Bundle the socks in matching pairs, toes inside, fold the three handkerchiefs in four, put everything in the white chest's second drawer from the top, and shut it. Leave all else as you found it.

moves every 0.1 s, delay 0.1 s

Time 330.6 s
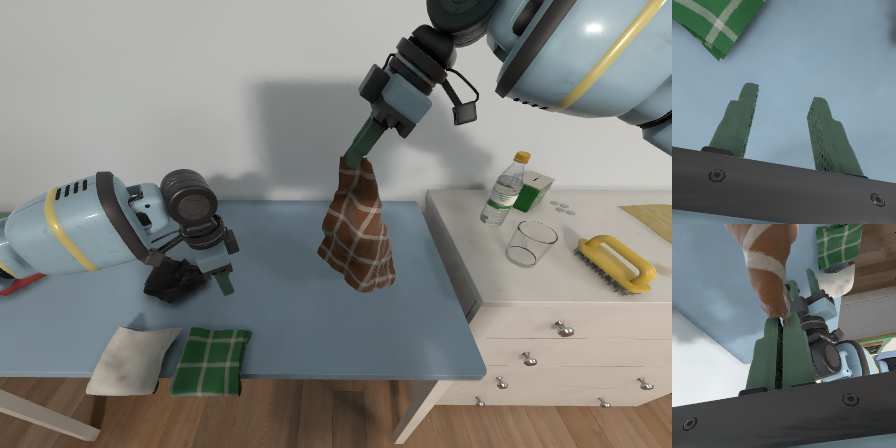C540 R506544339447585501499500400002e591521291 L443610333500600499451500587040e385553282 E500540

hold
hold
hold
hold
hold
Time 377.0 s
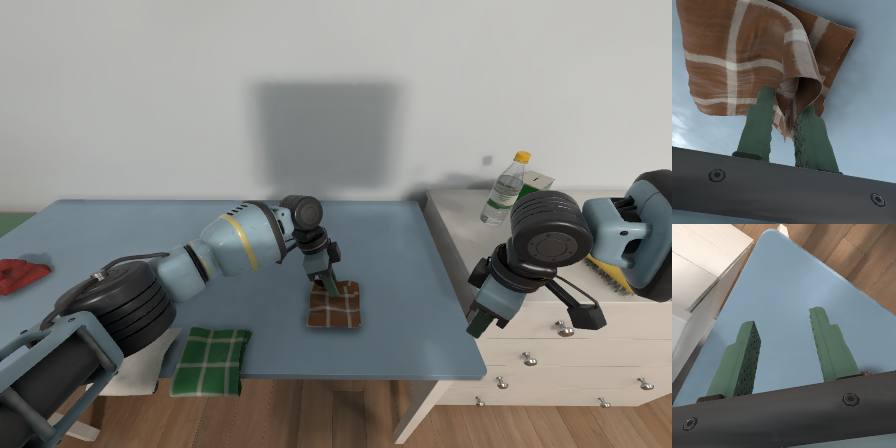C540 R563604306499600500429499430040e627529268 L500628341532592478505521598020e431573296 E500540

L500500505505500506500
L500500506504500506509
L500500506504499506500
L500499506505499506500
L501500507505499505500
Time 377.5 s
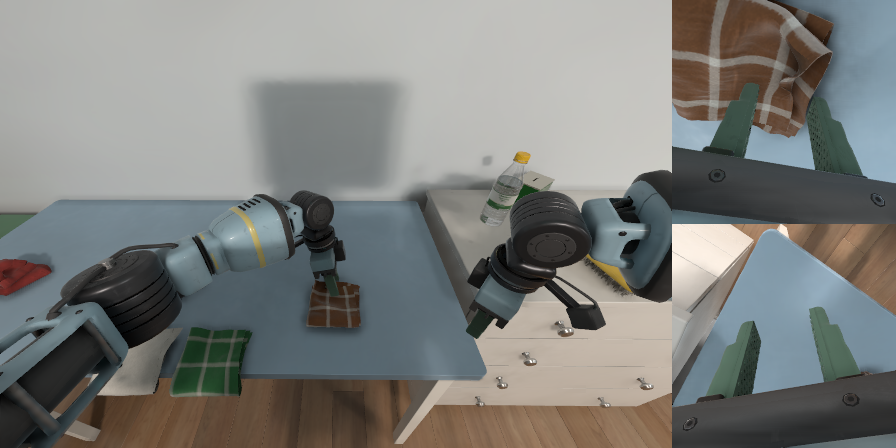C540 R563604306499600500429499430040e627529268 L500628344521597487502513599039e434569297 E500540

L501501510506499504500
L500501511506499504500
L500501511506500504500
L500501511506500503500
L500502511506499503500
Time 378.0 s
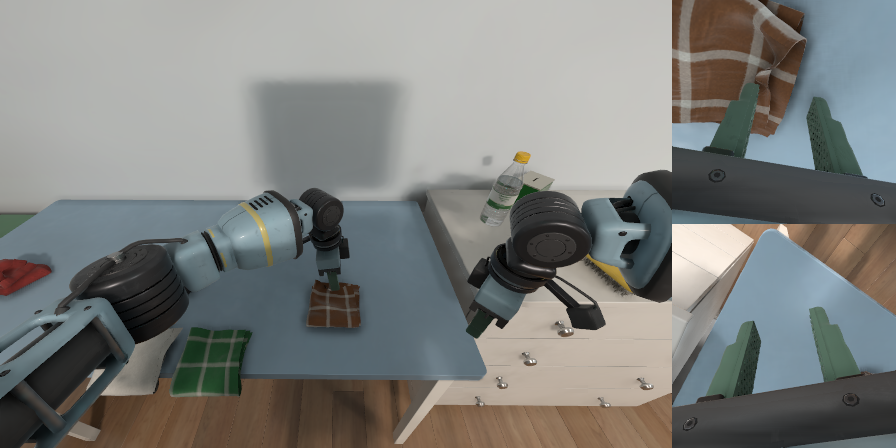C540 R563604306499600500429499430040e627529268 L501628349513599497500503600039e438567298 E500540

L500501512506499504500
L501500510505499504500
L500494505
L499487499
L498482497
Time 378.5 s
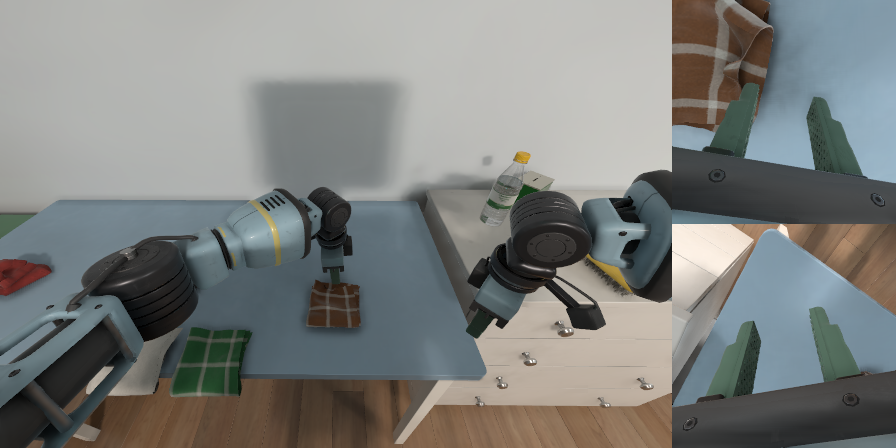C540 R563604306499600500429499430040e627529268 L501628354507600506498494600039e441566298 E500540

L498483494
L500488481498501502500
L500492467496501504500e486496501
L500494460495501505500e486497500
L499494461496501504500e488498500
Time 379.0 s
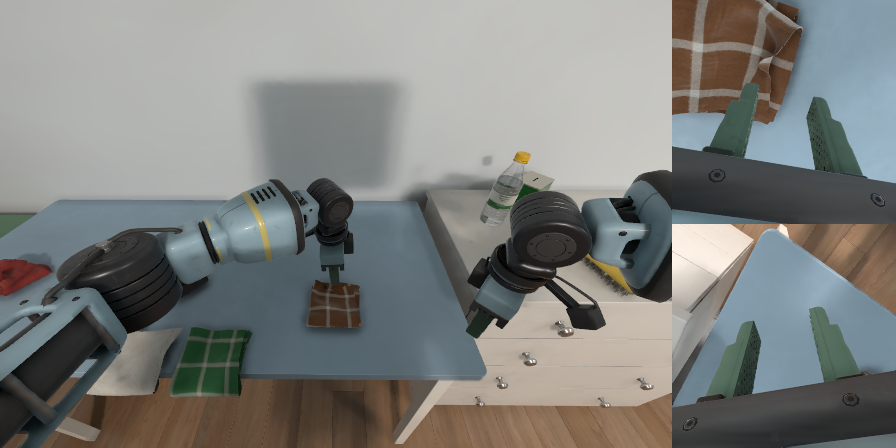C540 R563604306499600500429499430040e627529268 L500620346505600504499496600039e435563299 E500540

L500497475497501503500
L500500491
hold
L500500500
L500501500500500500494
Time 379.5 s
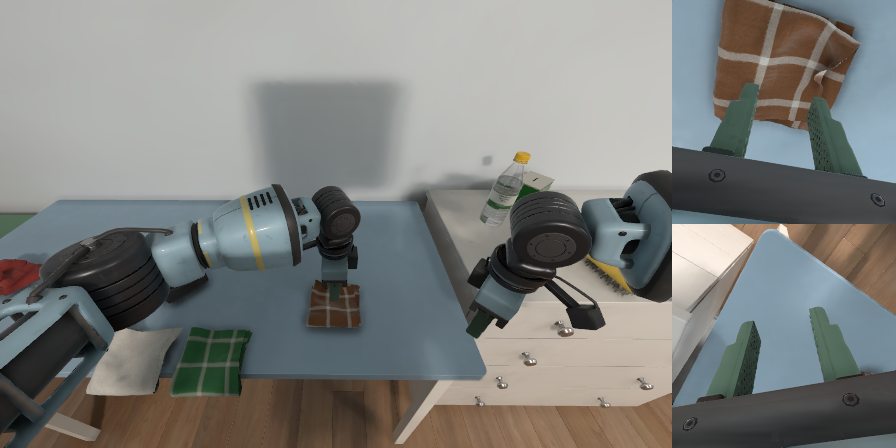C540 R563604306499600500429499430040e627529268 L500619335500600500501500600039e432562299 E500540

L500507500
L500514500500500500493
L500517500
L500517501500500499494
L500517500
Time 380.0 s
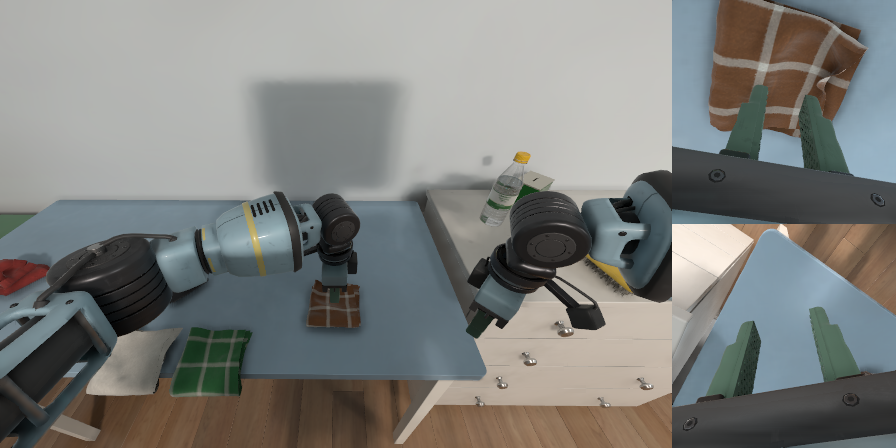C540 R563604306499600500429499430040e627529268 L500624335500600500501500600026e433565298 E500540

L500515500
L501509500500501500500
hold
hold
hold
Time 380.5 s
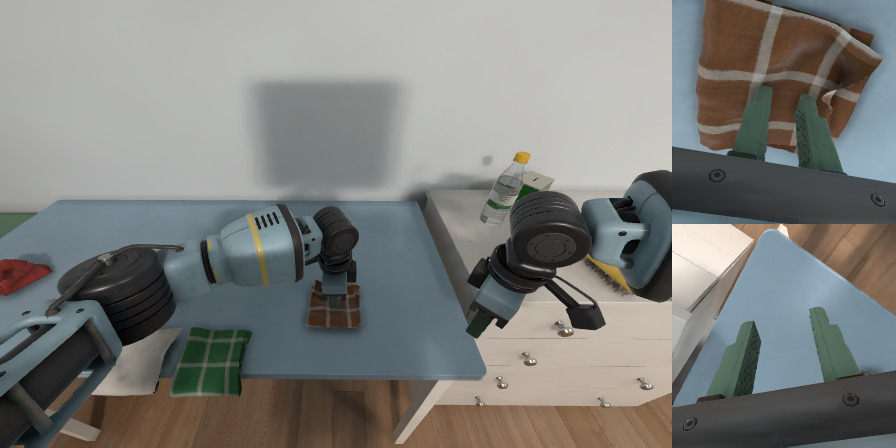C540 R563604306499600500429499430040e627529268 L500630336501600500502500600020e433568297 E500540

L499501500
hold
L500502500
L500502500
L500503500
hold
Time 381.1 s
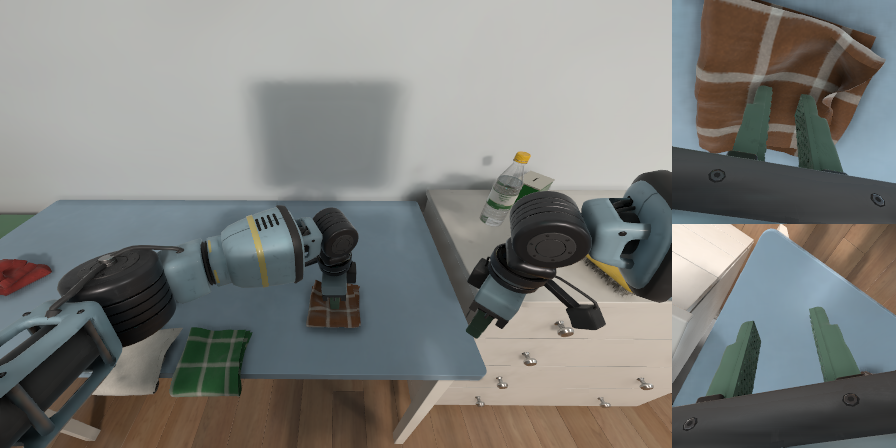C540 R563604306499600500429499430040e627529268 L500631335501600500501500600020e433568297 E500540

L500502500
L501502500
L501503500
L500502500
L500502500
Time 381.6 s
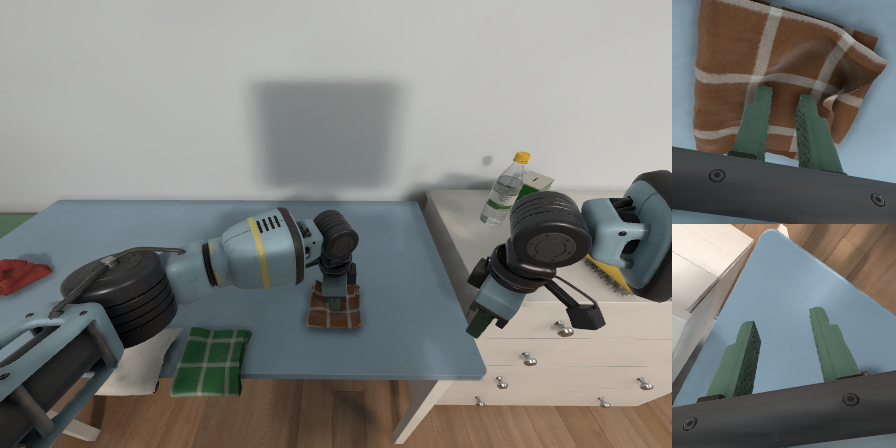C540 R563604306499600500429499430040e627529268 L500632336501600500501500600020e434569297 E500540

L500502500
L500503495
L500502487
L500502480500499500500
L500503478
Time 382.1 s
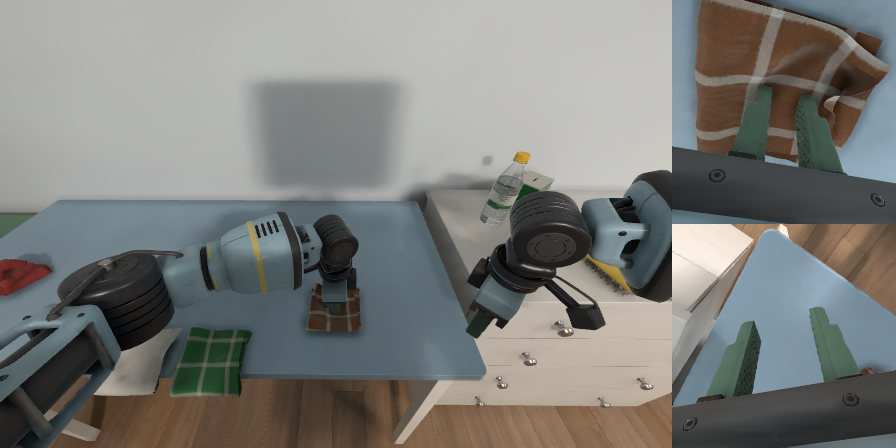C540 R563604306499600500429499430040e627529268 L500633332501600500501500600020e432570297 E500540

L500502478499500501497
L499502478499500501490
L499502478
L500502478500499500509
L500502478
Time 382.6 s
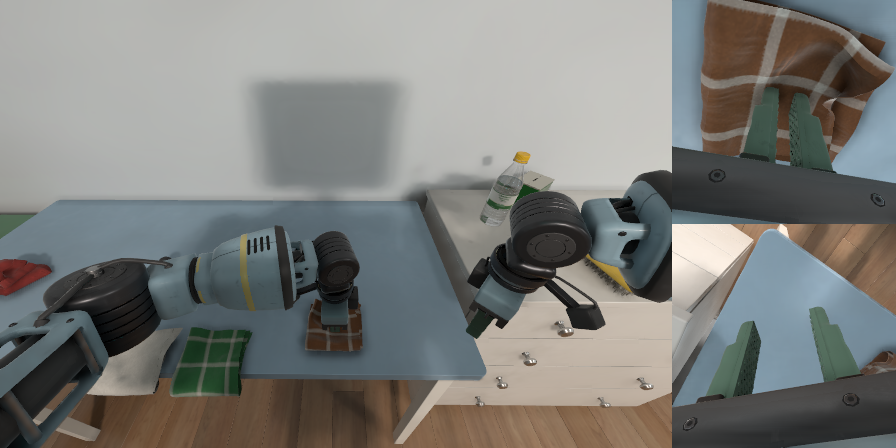C540 R563604306499600500429499430040e627529268 L500633321500600500500500600011e428572296 E500540

L499502478499500500500
L499502478
L500502478
L500502478
L500502478
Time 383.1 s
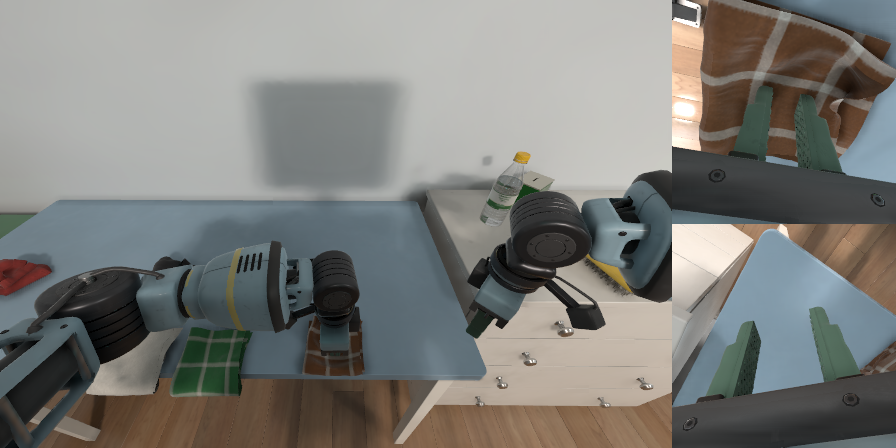C540 R563604306499600500429499430040e627529268 L500633309501600500500500600019e424574294 E500540

L499502483
L499502491
hold
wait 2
L500502500500499500500
L500496500500500500515
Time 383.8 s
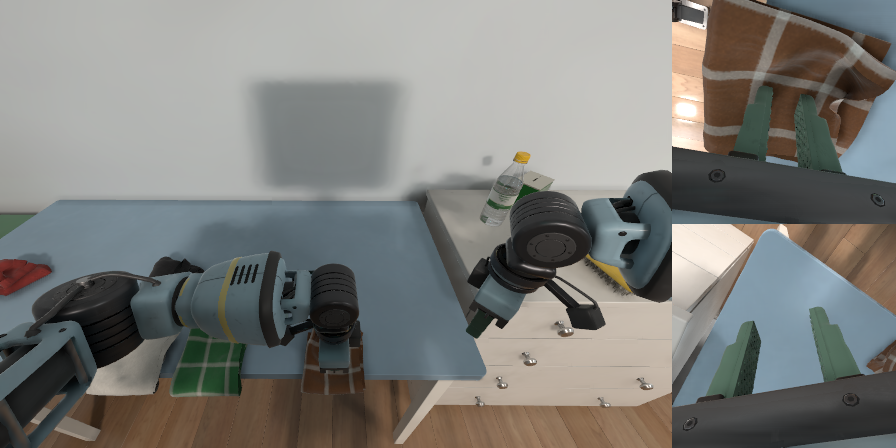C540 R563604306499600500429499430040e627529268 L500633304501600500500500600019e423575294 E500540

L500490500
L500485501500500501530
L500483500500500501500
L498484501503501500500
L493487504510502500500
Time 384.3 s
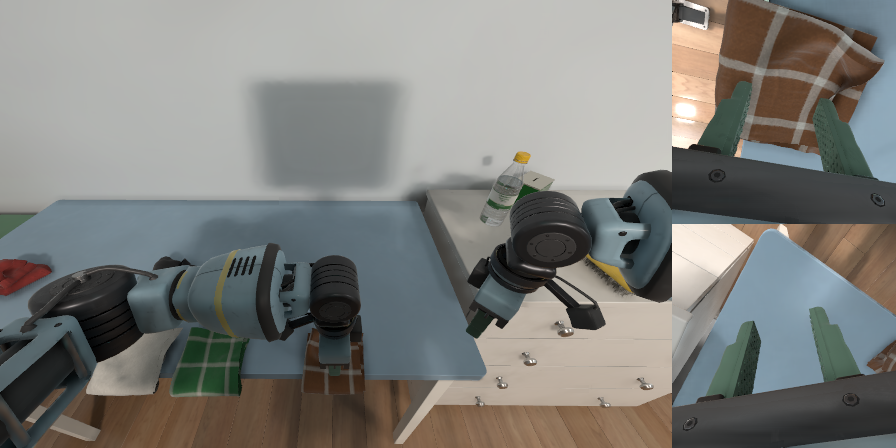C540 R563604306499600500429499430040e627529268 L500627303500600500500500600050e423573295 E500540

L488490505514502500500
L486492505516502499500
L486492506516502499500
L487491506516502500500
L487491505515501500500
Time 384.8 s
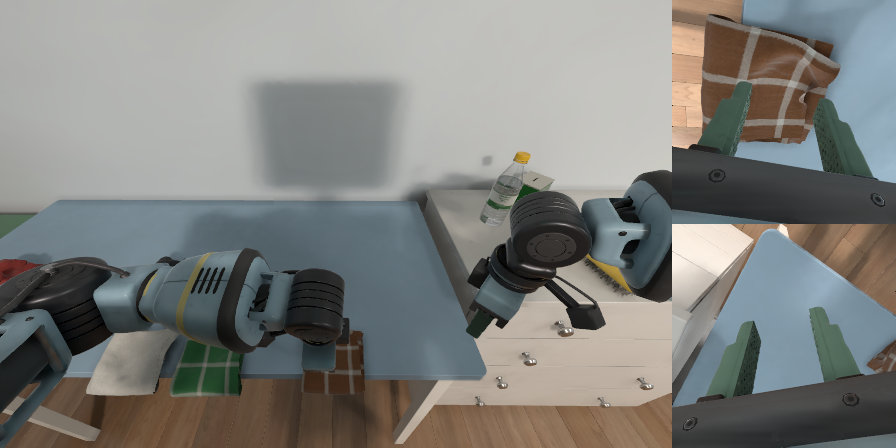C540 R563604306499600500429499430040e627529268 L494622306502597524503476597050e416569294 E500540

L487491505515501500500
L487491505516502500500
L487491505516502499500e488493497
L488494502516502499500
L490500496516503499500
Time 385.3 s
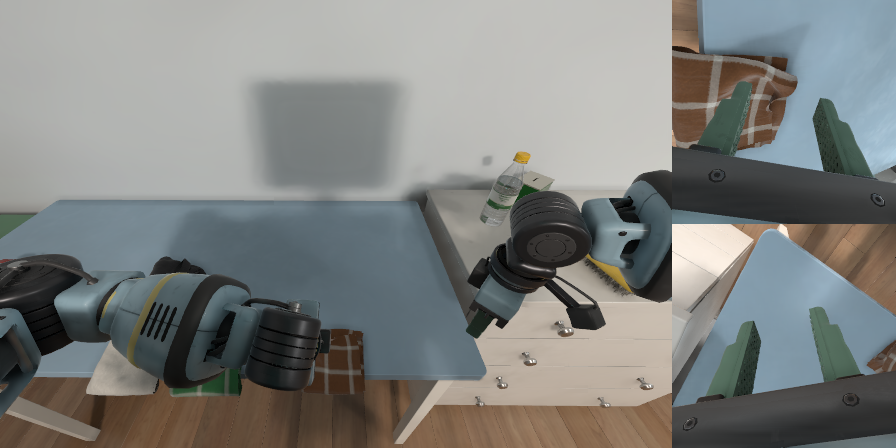C540 R563604306499600500429499430040e627529268 L487617309503586551506449586050e409566293 E500540

L491505491515503499500
L491505490515503498500
L491505490516502498500
L491505489516502498500
L491504489516503498500
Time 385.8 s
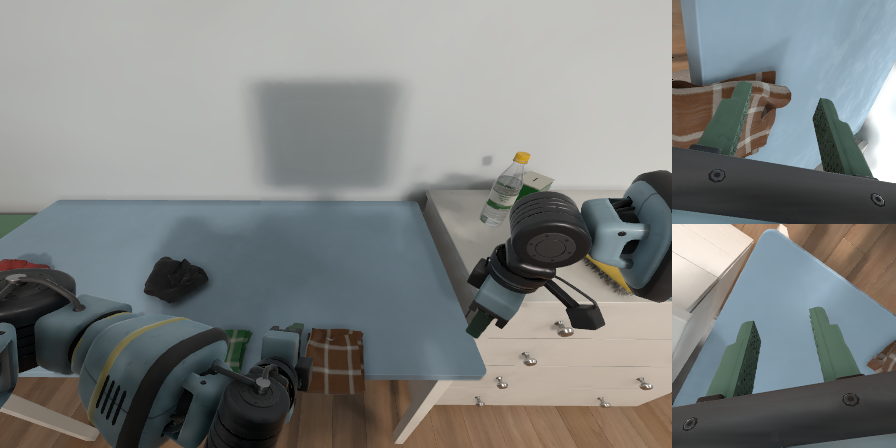C540 R563604306499600500429499430040e627529268 L482618305509567574507426567050e405571290 E500540

L491504490516503498500e497510495
L491504490516503498500e497513493
L491504489516503498500e493520488
L492506488515504498500e488524482
L495510487514508497500e484521479
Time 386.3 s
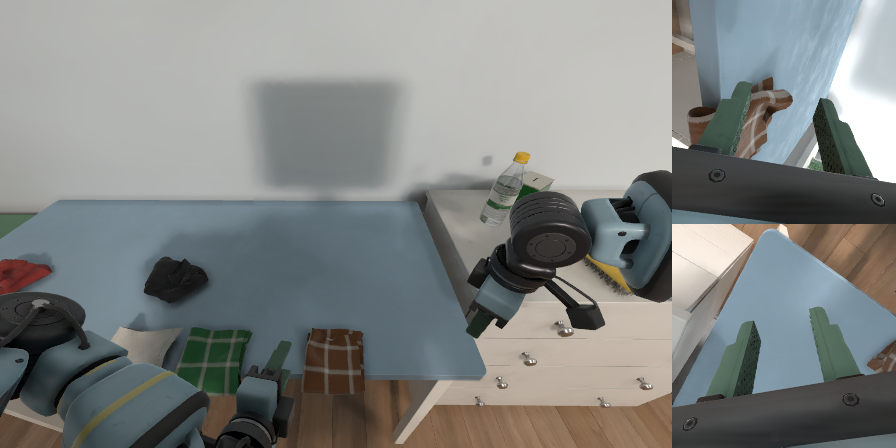C540 R563604306499600500429499430040e627529268 L477621299515543589507410542050e402578285 E500540

L496513485514511496500e481517478
L497514484514512496500e481515477
L500516487511510497500e485516478
L503520493e493517481
L510518498e502519486
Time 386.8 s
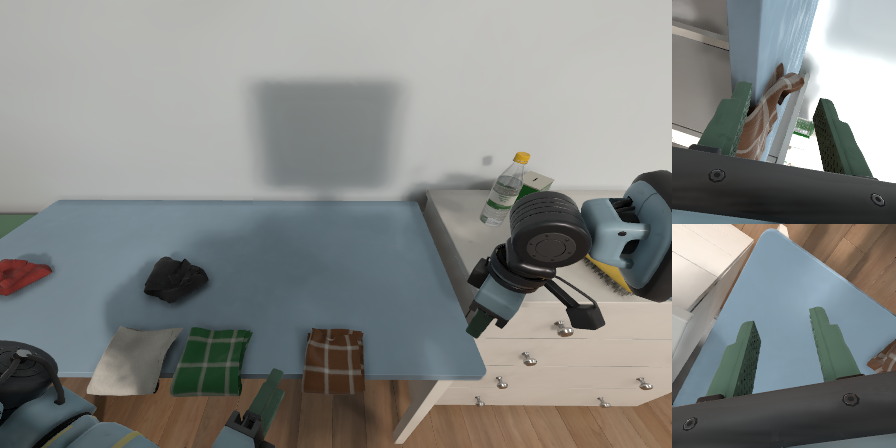C540 R563604306499600500429499430040e627529268 L475628292533519593507402518050e394588274 E500540

L520509501e509520490
L526502502e514521492
L528500502e516520493
L528500501e519517495
L528500501e522514500
